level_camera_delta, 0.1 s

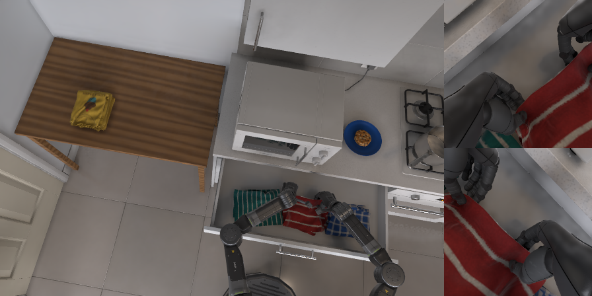R 579 1642 288, -7 99 -14, -9 14 99, 11, tips 15 36 123, 24 61 126, 5 62 126, -10 42 60, -22 40 54. L 440 1639 326, 11 98 -19, -37 -14 -92, 8, tips 15 -37 123, 21 -60 127, 4 -61 125, -14 -63 123, -30 -66 111. Base. Camera 2441, 5 94 34, 100 -5 0

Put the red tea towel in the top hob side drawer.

R501499504501500500538t499478501i499518499m502517499r500499505l501499505 L500500503501500500540t500523501i499481499m501485500r502487499l502487498 B500500500
